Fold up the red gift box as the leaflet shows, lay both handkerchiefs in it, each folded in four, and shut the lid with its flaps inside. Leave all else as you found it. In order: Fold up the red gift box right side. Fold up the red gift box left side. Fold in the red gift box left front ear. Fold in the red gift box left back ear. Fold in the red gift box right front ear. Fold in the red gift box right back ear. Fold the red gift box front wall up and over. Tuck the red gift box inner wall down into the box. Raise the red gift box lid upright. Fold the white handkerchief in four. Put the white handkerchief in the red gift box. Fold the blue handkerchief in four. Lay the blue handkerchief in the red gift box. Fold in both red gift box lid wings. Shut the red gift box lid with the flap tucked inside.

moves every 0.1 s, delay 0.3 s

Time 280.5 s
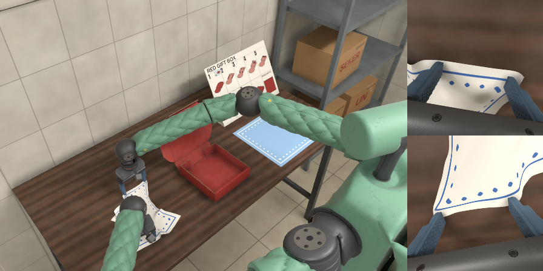C543 R428805500500600500430500429091e547715531 L444805432500600500413500450089e453728308

L502504489499496500500
hold
L501504495
hold
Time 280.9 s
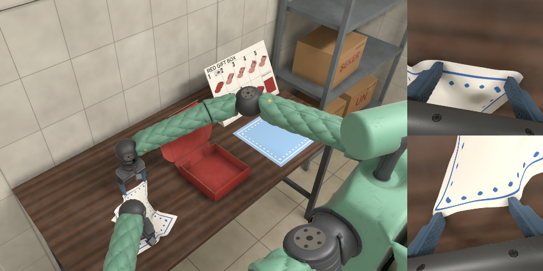C543 R428805500500600500430500429091e547715531 L444805428500600500416500445088e455727304

hold
hold
L501504495499499500500
L501504492499498500500
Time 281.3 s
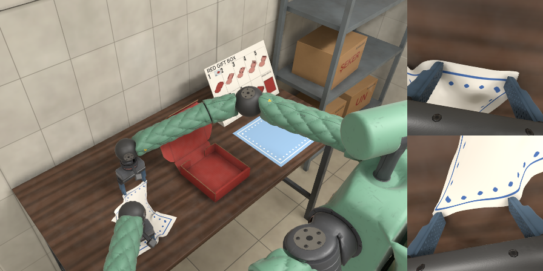C543 R428805500500600500430500429091e547715531 L444805427500600500418500443088e455726303

L502504490499497500500
L502504490499497500500
L502504490
L502504490499498500500
L502504490499497500500
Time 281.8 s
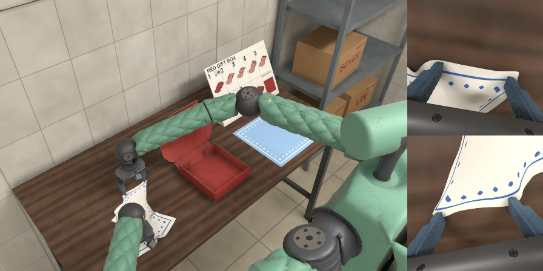C543 R428805500500600500430500429091e547715531 L444805425500600500419500441088e456726301

L501504490499497500500
L501504490499498500500
L502504490499498500500
L502504490499497500500
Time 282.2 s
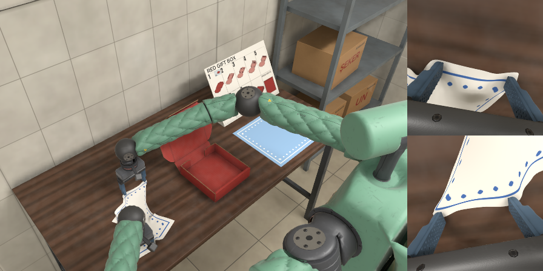C543 R428805500500600500430500429091e547715531 L444805422500600501421500439088e458725299

L501504490
L501504492
L502504495499499500500
hold
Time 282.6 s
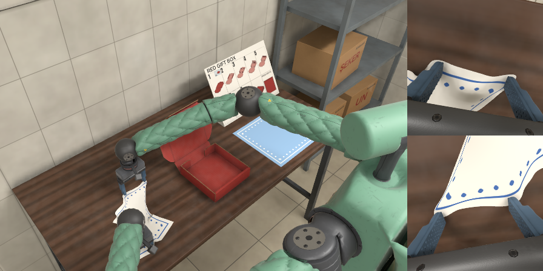C543 R428805500500600500430500429091e547715531 L444805419499600501423500436088e459724296

L502504497
hold
L501501499
L501497500
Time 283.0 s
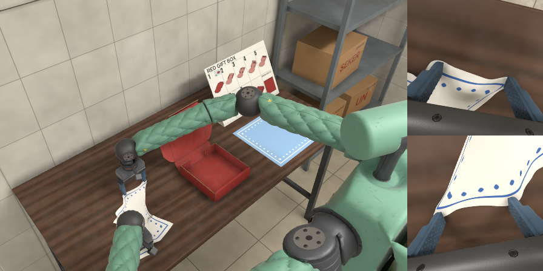C543 R428805500500600500430500429091e547715531 L444805418499600501424500435088e460724295

L501489500
L500480499499501500491
L498473497
L496472496500500500500
L497481496
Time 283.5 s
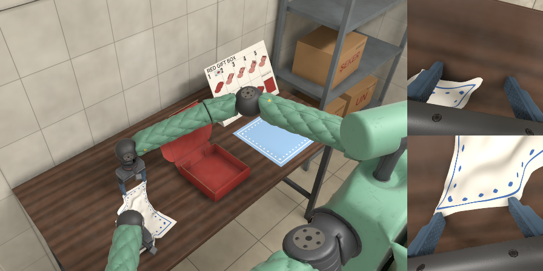C543 R428805500500600500430500429091e547715531 L444804418500600500424500435089e460724295

hold
hold
hold
hold
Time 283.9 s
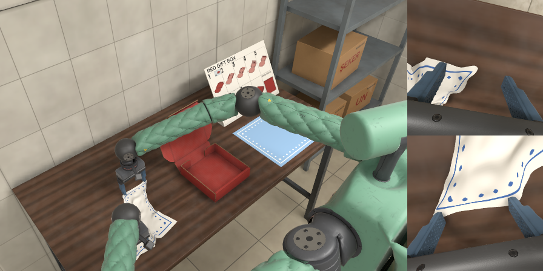C543 R428805500500600500430500429091e547715531 L443794416500600500424500435080e461722293

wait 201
R502499500
R502492500 L500497501500499500504
R505480498500498501500 L493489504500496500500
R508468496500496501500 L487481508500492500507
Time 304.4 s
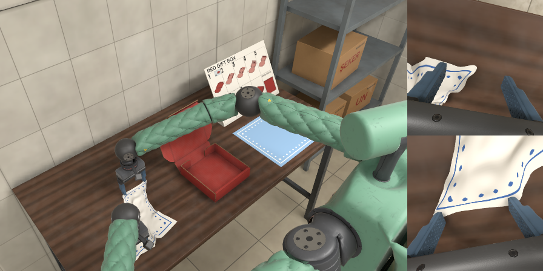C543 R428805500500600500430500429091e547715531 L442794416500600500424500435080e461722293

R511466493500494500500 L483479513500489500500e488499518
R514471490500493500500e500487500 L482484517500488501500
R518480485500491500500e503488502 L480488521500488501500
R521483481500489500503 L480491523500488500504
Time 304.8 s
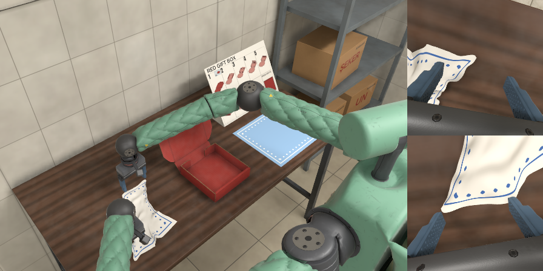C543 R430797499500600500433500426092e549711534 L438790419500600500429500429087e460722294

R526486476500488500500 L479492525500487500500
R529487474500489500500 L479493524500487500500
R532489470500488500500 L479494525500487501500
R532491470500488500500 L481496524500487501504
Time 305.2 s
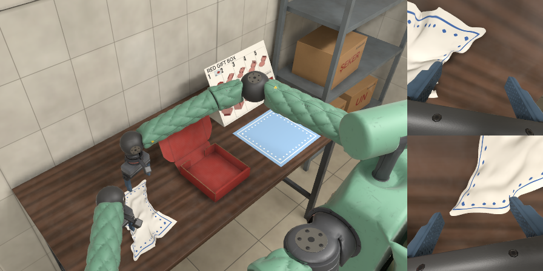C543 R437789493500600500444500417095e552703537 L430786427500600500443500418091e455722303

R530493470500487500500 L483498525500487501500
R527495472500487499503 L486499524500487500500
R524497472500487499500e497499496 L488499525500488500500
R522497471499488499504 L490498526500488501504
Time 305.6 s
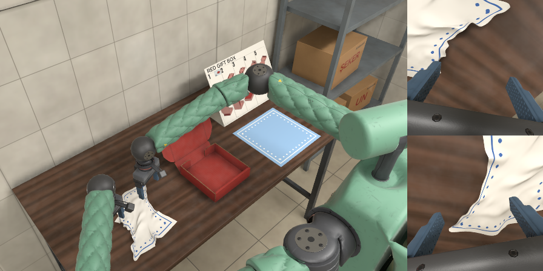C543 R450785481499600500459500409095e556697542 L421784438500600500460500409095e450724313

R521497470499487500500 L492498526500488501500
R519497472500488500500 L494498525500488501500
R518497472500489500500 L496498525501489500500e491502530
R516497475500490500500 L497498522501490500500e493502525
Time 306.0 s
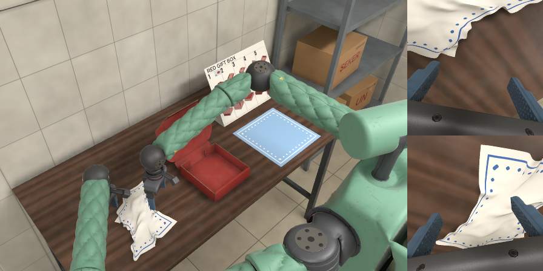C543 R459784469500600500476500403099e557694542 L415784448500600499476499403099e445726324

R511498483500493500500 L498498514500493501500
hold
hold
hold
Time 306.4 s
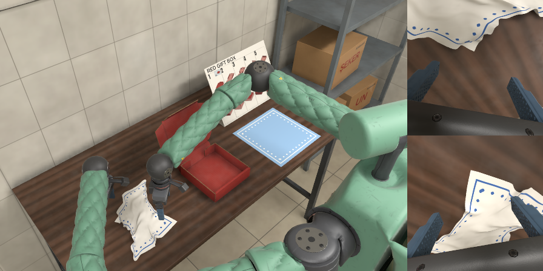C543 R465784459499600500492500400099e556693541 L413784458500600500492500400099e442726333

hold
hold
L502497499
hold
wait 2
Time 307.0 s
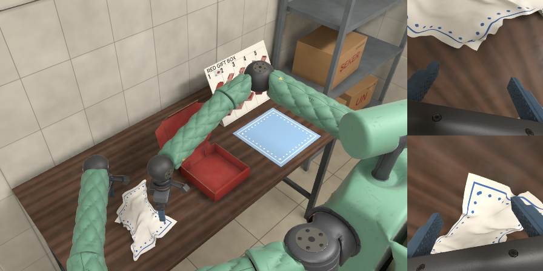C543 R466784458500600500492500400099e556693540 L413784458500600499493499400099e442726335

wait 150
R499504499500497500497 L506504501500495500497
R497510498500494500493 L511509503500489500500
R496514497500493500500 L513513504500486500500
R495513497500493500496 L513513504501485500491
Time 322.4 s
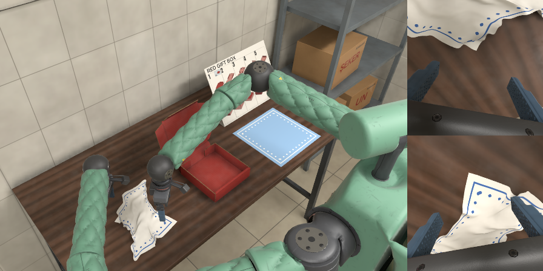C543 R466784458500600500492500400099e556693540 L413784458500600499493499400099e442726335

R495515497500492500500 L514515503500484500500
R496515497500491501495 L515515503500484500496
R496515497500491501500 L515514504500484500500
R496514497500492500496 L514513504500485500496
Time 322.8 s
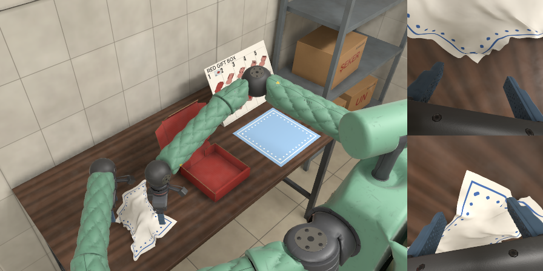C543 R463790457500600500503500400088e554697538 L418790459500600500513500401087e442729335

R496514497500493500500 L514514503500485500500
R496513498500494500500 L512513503500487501500e499506507
R498514498500496501500 L508514502500492501500
R500516499 L504516501
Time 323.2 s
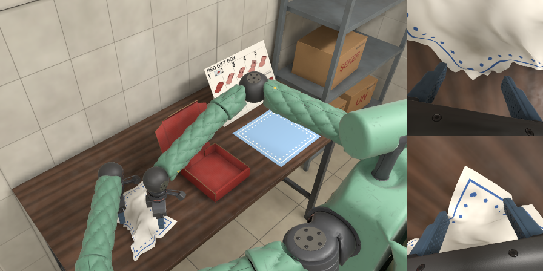C543 R461797456500600500515500401079e551703537 L423797461500600499535499406079e442732336

R501515500e494512493 L502515500
R501512500500500500500e495511494 L501511500
R501505499 L501504500
R502504500
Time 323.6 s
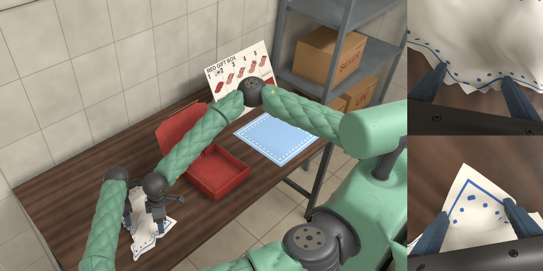C543 R460804455500600500520500402079e550707535 L425804461499600499544500410079e442733337

hold
R502504500 L501503499
R503504500 L500503499
hold
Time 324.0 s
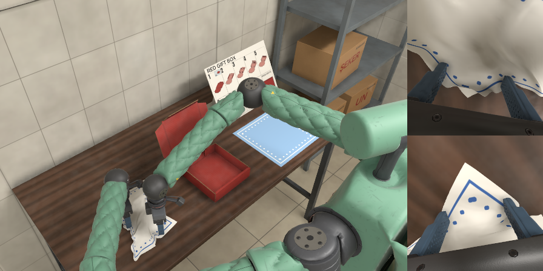C543 R460805455499600500520500402078e549708534 L425805462499600500544500410079e442734337

L500503499500501500500
R504504500 L499503499
L499503498
R504504501 L499503498
hold
R504504501 L499503499
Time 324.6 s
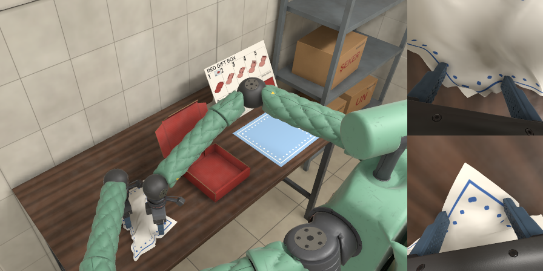C543 R460805455499600500520500402079e549708535 L425805462500600500544500410079e442735337

L499503499
R504504500 L499503498
R504504500 L499503498
R504504501500501499503
R504504501 L499503499
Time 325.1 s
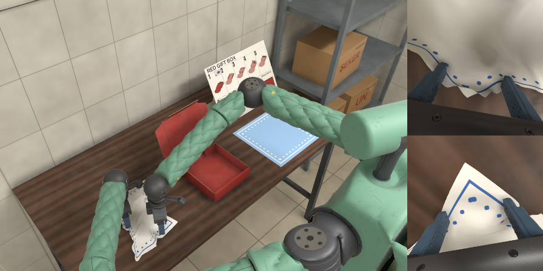C543 R460805455499600500520500402079e550708535 L425805461500600500544500410079e442735337

L499503499500501500503
R504504500500500500500 L499503499500501500503
L499503498499500501503
L499503498499500501500
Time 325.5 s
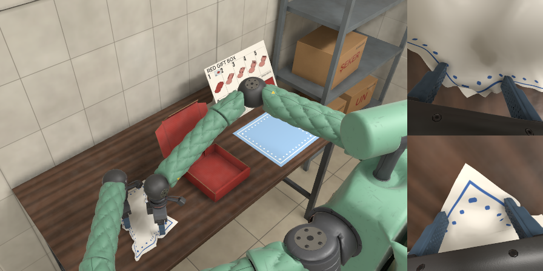C543 R461805455500600500519500402081e550708535 L424805461500600500544500410079e442735337

R504504501 L499503499500501500497
L499503499
L499503499
R504504500 L499503498499500501503
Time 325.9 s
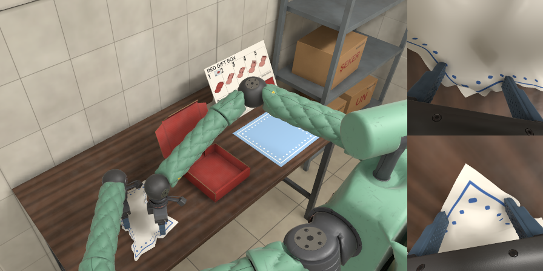C543 R461805455499600500519500402081e550707535 L424805461500600500543500410081e442734337

L499503498
L499503499
R504504501 L499503499
hold
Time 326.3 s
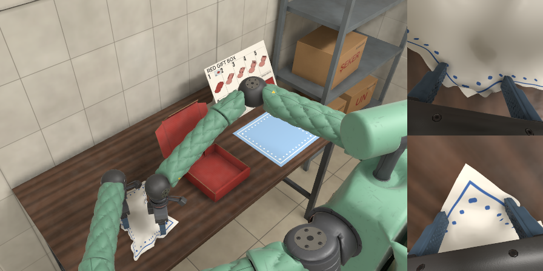C543 R462805455499600500519500402081e550707536 L423805461500600500542500409079e442734337

L499503498
R504504500
L499503498
R504504501500501500500 L499503499
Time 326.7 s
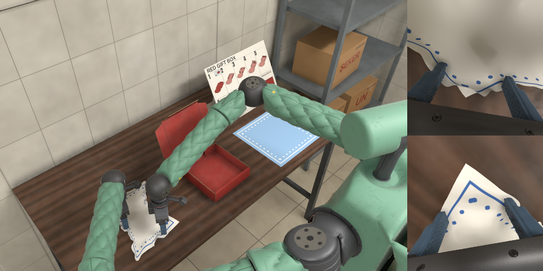C543 R462805455499600500519500402081e550707536 L423805461500600500542500409081e442734337

hold
R504504501 L499503499500501500500
R504504500500500499503
R504504500500500499503 L499503498
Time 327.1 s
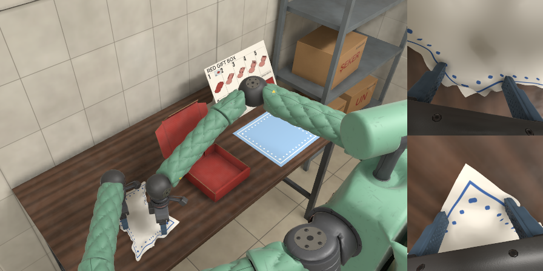C543 R462805455499600500519500402081e551707536 L423805461500600500542500409082e443734337

R504504500500500500503 L499503499
L499503499
R504504501 L499503499
hold
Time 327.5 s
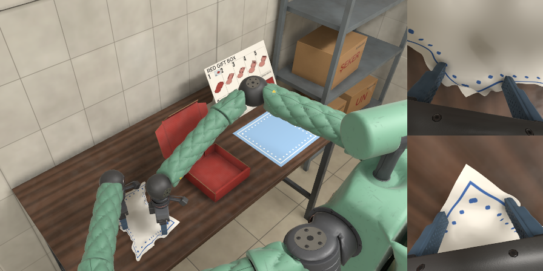C543 R463805456500600500518500402084e551707536 L422805460500600500542500409082e443734336

L499503499499501501503
R504504501 L499503499499501501503
L499503498500500500503
R504504501500501499500
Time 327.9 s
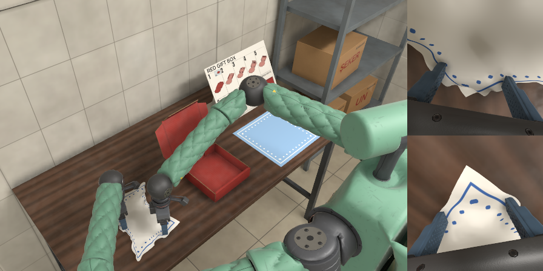C543 R463805456499600500518500402084e551707537 L422805460500600500542500409082e443734336

L499503499499500500497
R504504500 L499503499
L500503499500500501503
R504504501 L500503498
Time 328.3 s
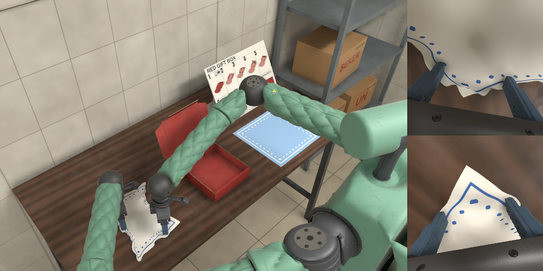C543 R463805456499600500518500402084e551707537 L421805460500600500541500409084e443734336

R504504501 L499503498
L500503499500501500500
L500503499
hold
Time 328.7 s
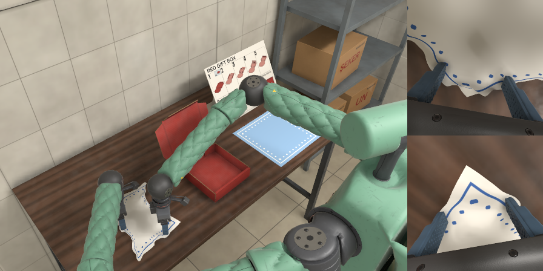C543 R464805456499600500518500402084e551707537 L421805460500600500541500409083e443734336

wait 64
R504504500 L500503499
L499503499
R504504501
R504504501 L499503499
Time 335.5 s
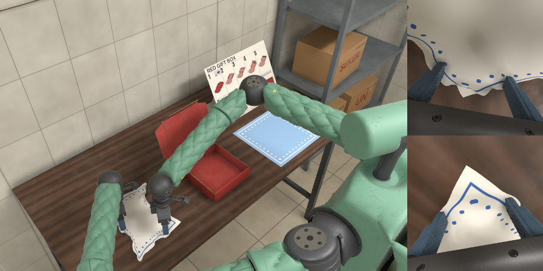C543 R464805456499600500518500402084e551707537 L421805460500600500541500409084e443734336

L499503499
R504504501 L498503499
R504504501500501500503
R504504501 L499503499
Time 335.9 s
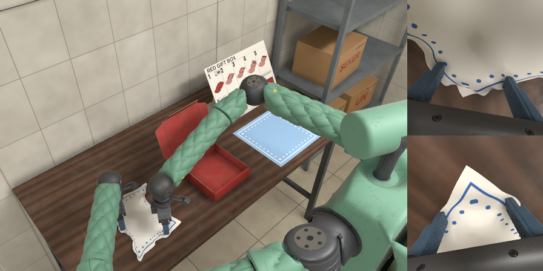C543 R465805456499600500518500402084e552707537 L420805460500600500541500409084e443734336

R504504501 L499503498
L499503498499501501500
R504504500 L498503498
hold
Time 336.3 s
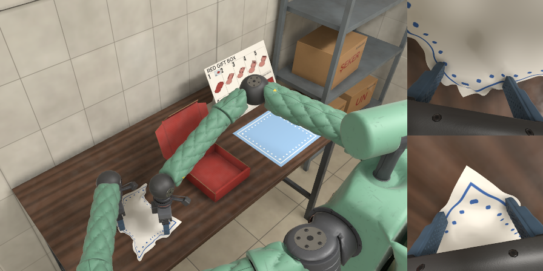C543 R465805456499600500517500401086e552707538 L420805460500600500541500409084e443734336

R505504501 L499503499500500500503
L499503499
hold
R504504500 L499503499
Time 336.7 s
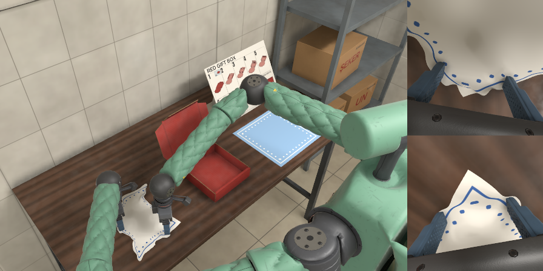C543 R465805456499600500517500401086e552707538 L419805459500600500540500408084e443734336

L498503499
R504504501
R504504501 L499503499
L499503498
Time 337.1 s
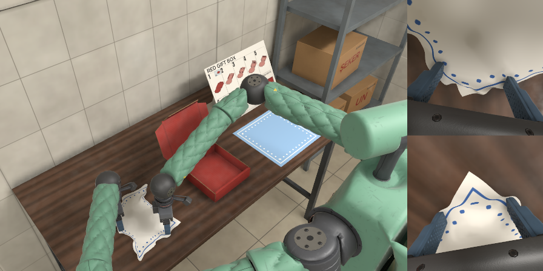C543 R466805456499600500517500401086e552707538 L419805459500600500540500408087e443734336

R504504500
R504504500 L499503499
R505504501500500499503 L499503499499501501500
R504504501500500499503 L498503499
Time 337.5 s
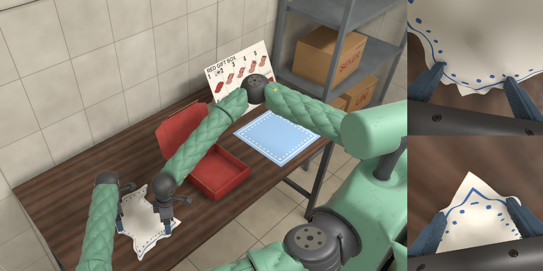C543 R466805456499600500517500401086e553707539 L418805459500600500540500408087e443734336

R504504501
L499503498500500500500
R504504500 L499503498
R504504500500501500500
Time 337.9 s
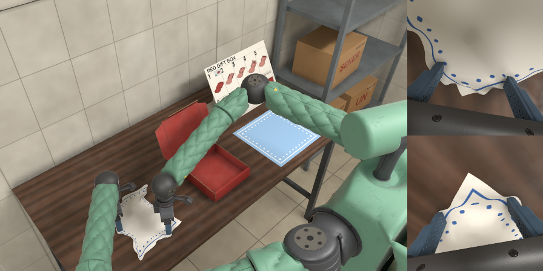C543 R467805457500600500517500401088e553706539 L418805459500600500539500408087e443734336

L499503499
R504504501 L499503499
R504504501 L499503499
R505504501 L499503499
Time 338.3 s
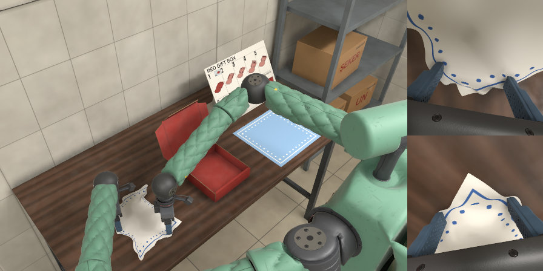C543 R467805457499600500516500401089e553706539 L417805459500600500539500408087e443734336

L499503499500501500503
L499503499
R504504500 L498503499
L499503499499500501500
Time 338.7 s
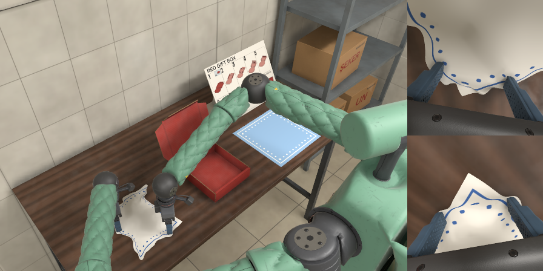C543 R468805457499600500516500401089e553706540 L417805459500600500539500408087e443734336

R505504500 L499503498
hold
R504504501 L499503499
R504504501 L499503499
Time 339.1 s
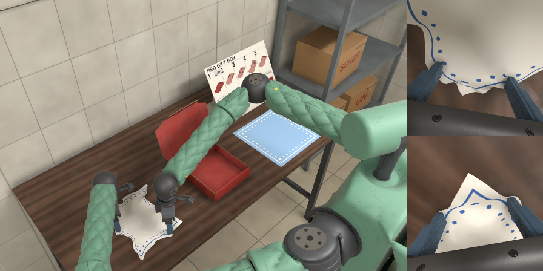C543 R468805457499600500516500401089e554706540 L416805459500600500538500408089e443734336

R504504501500501499503 L499503499
R504504501 L499503498500501500500
R504504500 L498503498e499501504
R504504500 Le499500504
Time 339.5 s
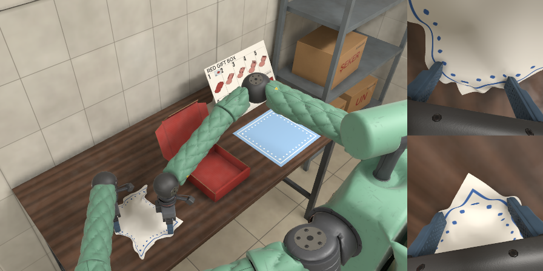C543 R468805457499600500516500401089e554706540 L416805459500600500538500408089e443734336

hold
R505504501 L499503499
hold
L499503499
